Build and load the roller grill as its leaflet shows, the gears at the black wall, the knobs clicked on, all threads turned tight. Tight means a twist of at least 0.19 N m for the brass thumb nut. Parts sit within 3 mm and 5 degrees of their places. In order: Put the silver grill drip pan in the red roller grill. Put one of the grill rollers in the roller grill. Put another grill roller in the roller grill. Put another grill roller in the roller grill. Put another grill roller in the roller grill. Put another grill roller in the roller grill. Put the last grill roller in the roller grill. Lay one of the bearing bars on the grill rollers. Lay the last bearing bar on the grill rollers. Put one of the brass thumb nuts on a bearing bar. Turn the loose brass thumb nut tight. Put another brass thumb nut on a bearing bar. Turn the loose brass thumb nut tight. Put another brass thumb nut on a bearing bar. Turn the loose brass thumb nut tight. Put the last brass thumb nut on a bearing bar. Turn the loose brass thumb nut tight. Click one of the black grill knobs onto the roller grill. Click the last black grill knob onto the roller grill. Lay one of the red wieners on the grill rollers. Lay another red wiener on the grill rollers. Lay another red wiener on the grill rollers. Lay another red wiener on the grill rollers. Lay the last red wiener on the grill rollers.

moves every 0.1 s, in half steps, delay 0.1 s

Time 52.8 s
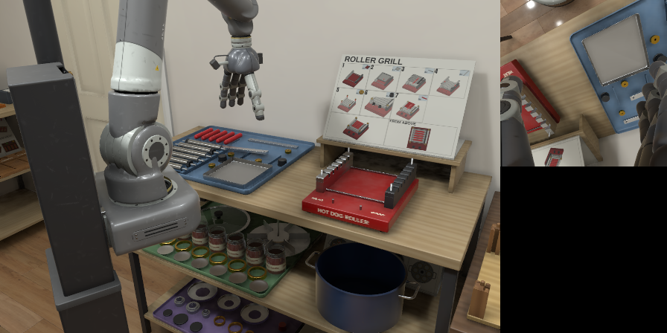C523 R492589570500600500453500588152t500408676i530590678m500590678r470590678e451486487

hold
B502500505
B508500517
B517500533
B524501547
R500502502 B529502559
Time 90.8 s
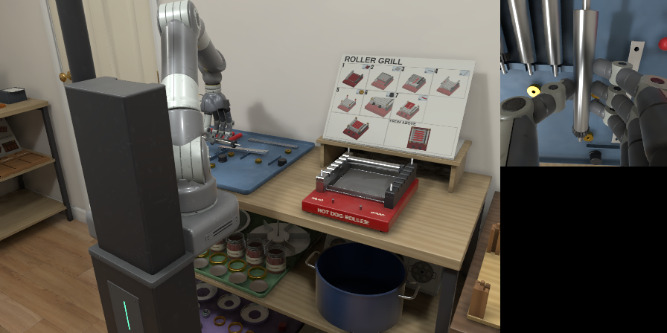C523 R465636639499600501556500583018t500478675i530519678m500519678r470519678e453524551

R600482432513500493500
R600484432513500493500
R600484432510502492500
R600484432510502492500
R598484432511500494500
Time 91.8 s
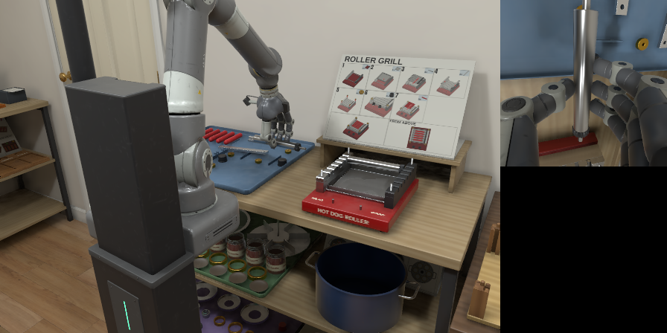C523 R520628601512596524555473580018t500478675i530519678m500519678r470519678e465507516

R600486432511502494500
R598486434511502494500
R600488434512500491500
R600490432512500491500
R598492434513502493500
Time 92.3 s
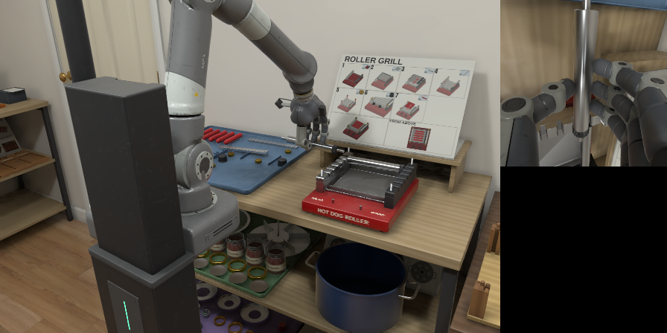C523 R547624582518592535553461575018t500478675i530519678m500519678r470519678e470505508

R596492434513502493500e529506502
R595494435511500494500
R591496438510500492500
R586504443511502494500
R575508449509502494500
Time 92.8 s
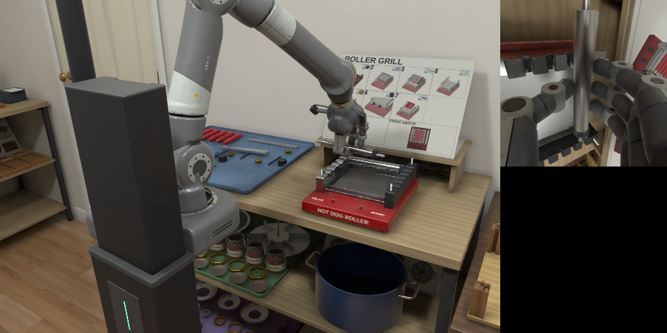C523 R574622564524586545551449570018t500478675i530519678m500519678r470519678e479507507

R554514464507500494500
R528518480
R510512492502500498500
R502504500
hold
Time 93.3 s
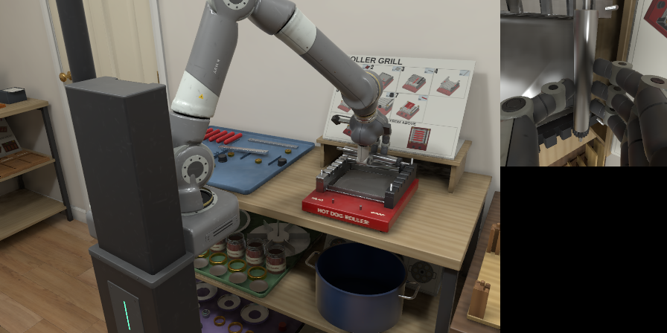C523 R586626555527583550549444566018t500478675i530519678m500519678r470519678e489510508

hold
R502508500
R503518497500502500500
R507522494
R509518494
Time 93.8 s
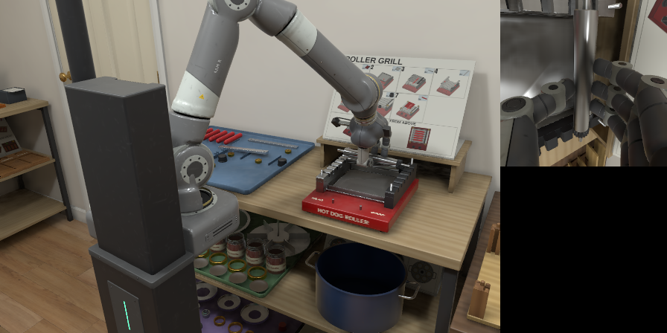C523 R587628555528583549550444566018t500478675i530519678m500519678r470519678e490511509

R505516497500500498500
R500518500497500497500
R498520500496500493500
R496516501496500491500
R498508500497500495500
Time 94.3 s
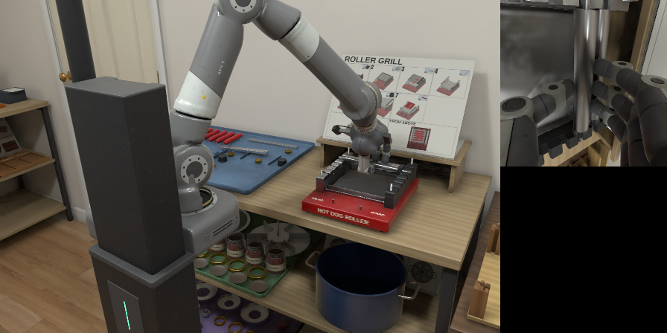C523 R587633555530582548548444567018t500478675i530519678m500519678r470519678e493512510

R498502500498500498500
hold
hold
R500504500t500512496i500493498m500493498r500493498
Rt500501500i500499500m500499500r500499500
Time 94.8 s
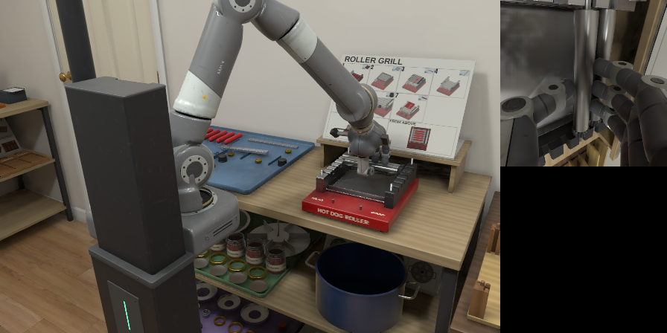C523 R587634555532582547547443568018t500478675i530519678m500519678r470519678e492512510

Rt500499500i500501500m500501500r500501500
Rt500498500i500503500m500503500r500503500
R500502502t500499499
hold
hold
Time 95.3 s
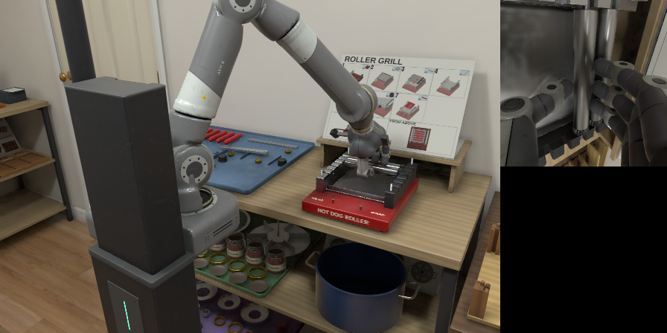C523 R587635554532583546547444568022t500475675i530520677m500520678r470521678e492512510

Rt500501500
R500494502i500502501m500502501
R500480502r500502501
R495464503r500501500
R485452505
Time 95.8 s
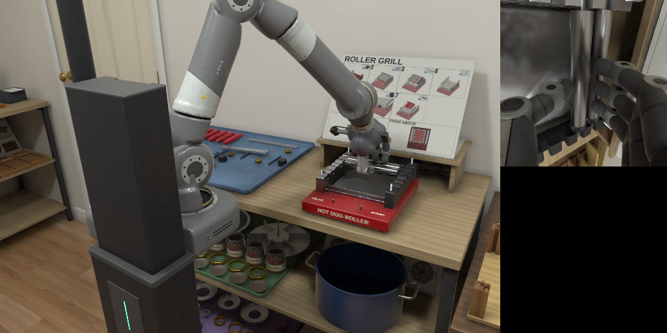C523 R587632555532583546547444568024t500475675i530522678m500522678r470522678e491511509

R479452508i500502500m500501500r500501500
R477464509t500499500
R485480505m500501500
R494492501m500501500r500501500
Rt500499501
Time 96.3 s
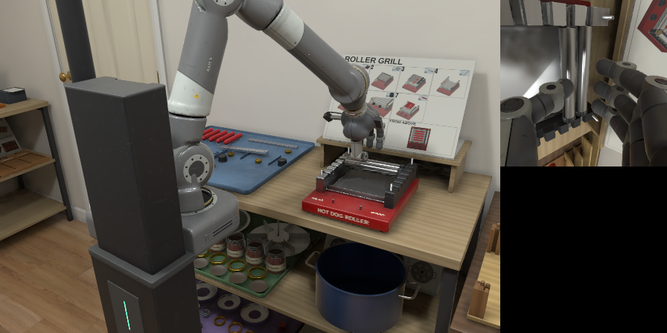C523 R582622556533583546547444568025t500475675i530524678m500523678r470523678e482508506

hold
hold
R482500510498500500500
R462500522497500503500
R437498538493500506500
R417500550489500506500
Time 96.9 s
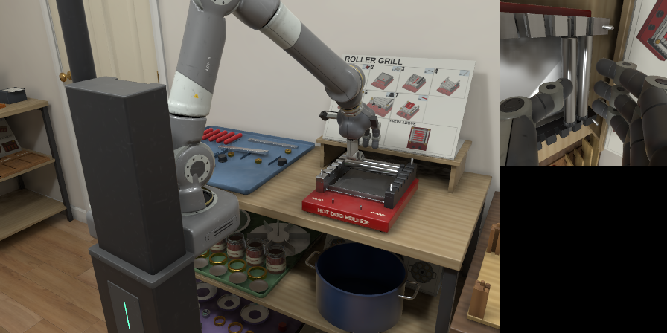C523 R578622559532583545547445569026t500474676i530524678m500524678r470524678e479507505

R402500560487498507500
R393502564488498509500
R391504564488500509500
R391506564486500509500
R391506564486500511500
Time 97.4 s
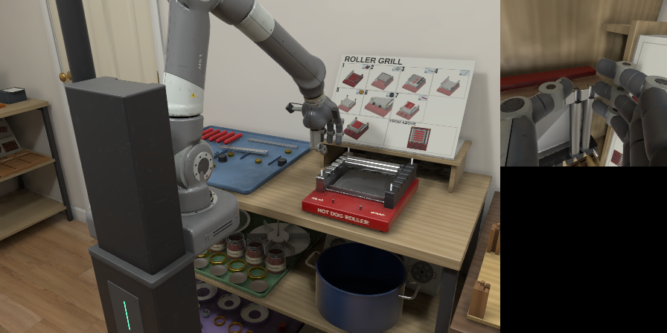C523 R552623575525590536550456574026t500474676i530524678m500524678r470524678e468504503

R391508564488502511500
R393508564488502509500
R391510566488500509500
R391512566488500509500
R391512564488500509500
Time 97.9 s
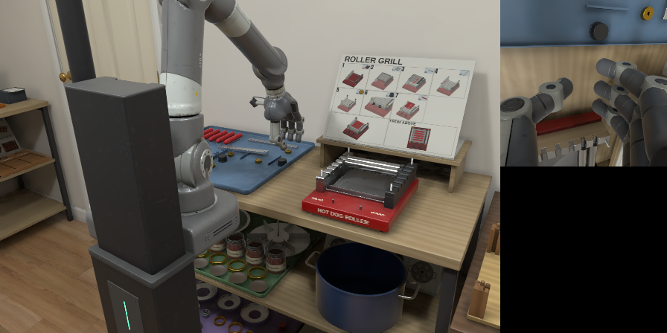C523 R522625593518595525554470579026t500474676i530524678m500524678r470524678e464505508

R391512564488498511500
R391512564488498511500e482516559
R391514564488500509500
R391516564488500509500
R393516564488500511500
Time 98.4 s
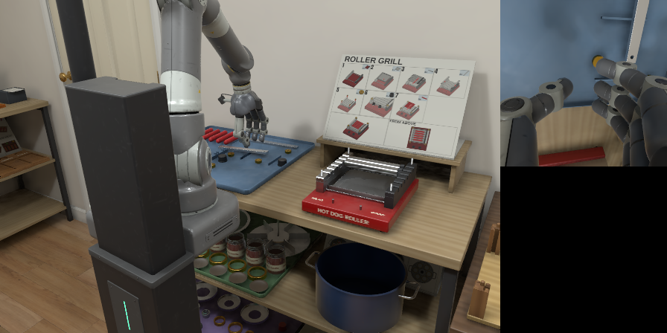C523 R492629612510599513556484582026t500474676i530524678m500524678r470524678e459508523

R393516566488500511500
R393516566488500509500
R391518564488498509500
R391518564490498510500
R393518564490500510500
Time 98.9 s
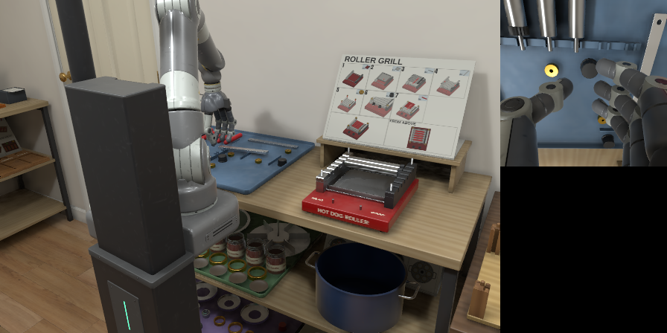C523 R462633630501600500556499583026t500474676i530524678m500524678r470524678e453518543

R402516558490500508500
R413516551491500508500
R437510538495500505500
R460506523497500505500
R482502510
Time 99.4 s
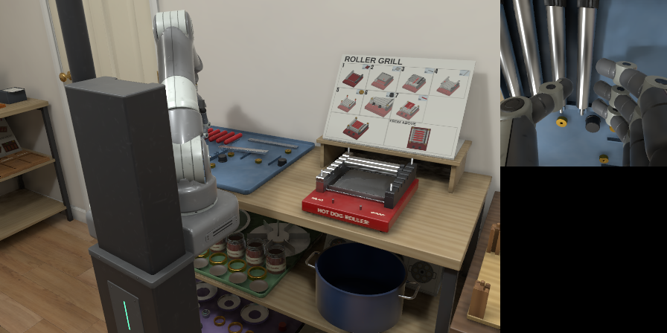C523 R437637645495599491556511582026t500474676i530524678m500524678r470524678e447532560

hold
hold
hold
hold
hold
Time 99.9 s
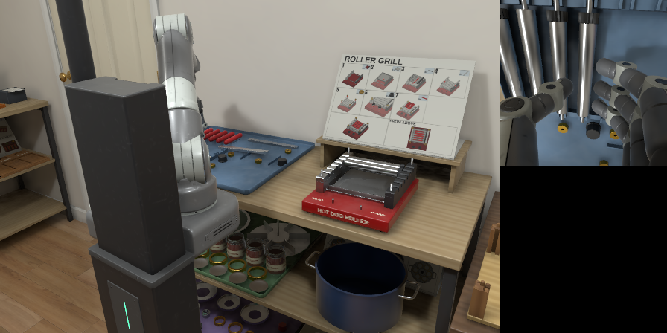C523 R435638646493599490556512582026t500474676i530524678m500524678r470524678e446534561

R502500502
hold
hold
hold
R500512498
R500528498
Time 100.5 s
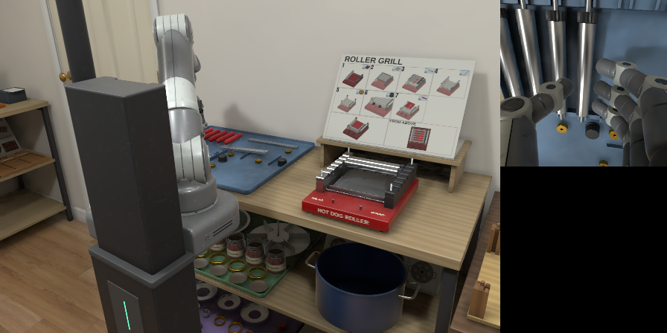C523 R435638646493599490556512582026t500474676i530524678m500524678r470524678e446534561

R500538498
R500540498
R500536498
R500526500500500500500
R500514500
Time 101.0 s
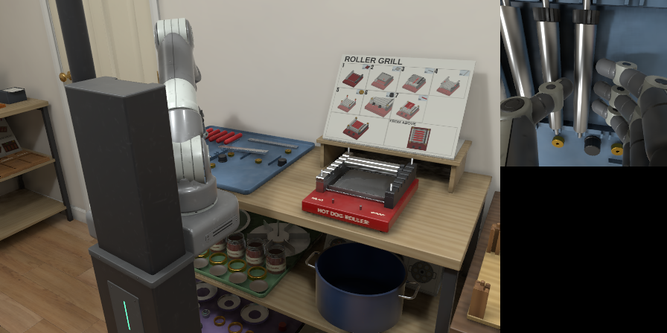C523 R435648646493599490556512582026t500474676i530524678m500524678r470524678e446537564

hold
Rt500499500
hold
Rt500498500
hold
